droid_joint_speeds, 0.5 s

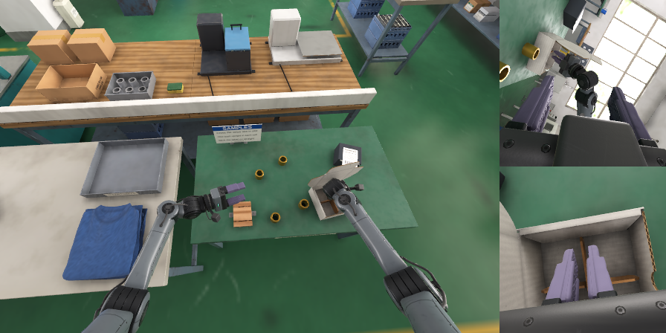R joints 18 30 -32 66 -8 -73 -72, 510 -440 870, 14 -52 -84, -97 -26 0, 16. L joints 8 13 -12 72 -61 11 102, 482 33 1003, 36 -92 -14, 31 -2 95, 70. Torso joints 631. Base. Head 0 63. Camera 223 0 1745, 45 0 -89, 0 -100 0

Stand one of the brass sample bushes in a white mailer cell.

[-0.05, 0.03, 0.10, 0.17, -0.07, -0.12, -0.01, 0.83, 0.00, 0.00, 0.00, 0.00, 0.00, 0.00, 0.00, 0.25, 0.000, 0.000, 0.000, 0.000, 0.00, 0.00]
